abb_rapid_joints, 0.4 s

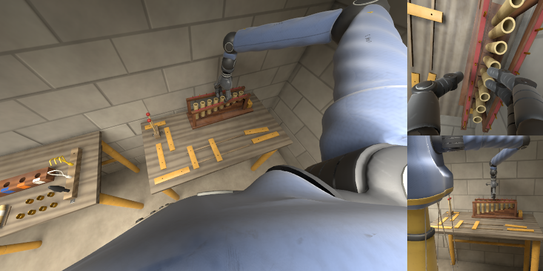R joints 95 47 -115 95 -67 0 125, 797 -358 243, 3 1 -100, 97 23 3, 49, tips 0 -36 177, 15 35 178, -15 35 178. Torso joints 911. Base. Head -16 58. Camera 124 -28 931, 50 -14 -85, -28 -96 0
MoveAbsJ [95.2,46.6,-114.5,94.8,-67.5,0.3,124.6], vmax, fine, tool0;
g_MoveTo 49.0;
Set_thumb [0.0,-36.5,176.9];
Set_index [15.2,35.0,178.1];
Set_middle [-15.2,35.1,178.1];
Set_torso [910.5];
Set_base [0.0,0.0,0.0];
Set_head [-16.0,58.3];

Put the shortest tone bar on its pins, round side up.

MoveAbsJ [98.1,43.0,-114.1,95.7,-69.6,3.1,112.0], vmax, fine, tool0;
g_MoveTo 49.4;
Set_thumb [0.0,-36.2,176.8];
Set_index [15.2,34.9,178.1];
Set_middle [-15.2,35.0,178.0];
Set_torso [909.2];
Set_base [-0.1,0.0,0.0];
